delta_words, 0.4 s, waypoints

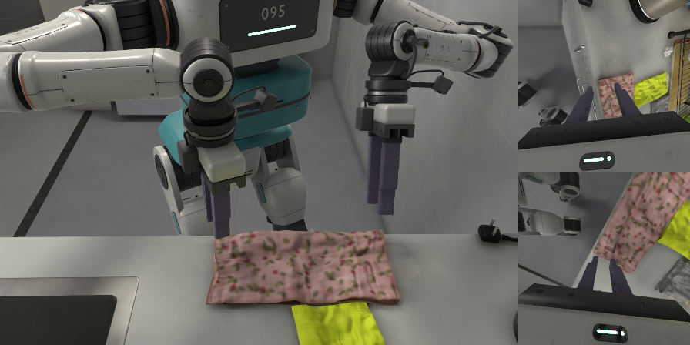R -56 476 461, 0 100 1, 40 0 -92, 28. L 215 479 516, 1 90 -45, 3 -45 -89, 52. Camera 551, 1 63 78, 100 -2 0

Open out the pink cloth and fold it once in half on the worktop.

R left 26 up 52 near 20 tipaway 0 open 78 L up 54 away 26 tipaway 0 open 76
